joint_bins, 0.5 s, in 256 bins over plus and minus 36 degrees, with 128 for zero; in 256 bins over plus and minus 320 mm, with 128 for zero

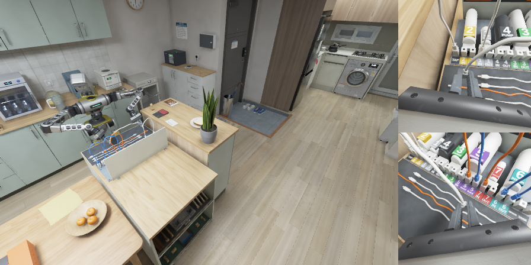R joints 98 51 -106 117 -119 45 36, 501 -117 114, 54 38 -75, 66 -75 10, 13. L joints 101 57 -111 122 -138 67 70, 509 236 115, 70 8 -71, -8 -98 -20, 13. Torso joints 353. Base. Camera 1972 -505 1151, -53 60 -60, 75 66 0

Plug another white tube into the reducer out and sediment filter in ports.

88 86 157 105 47 127 213 0 104 123 140 117 78 130 198 0 127 128 128 128
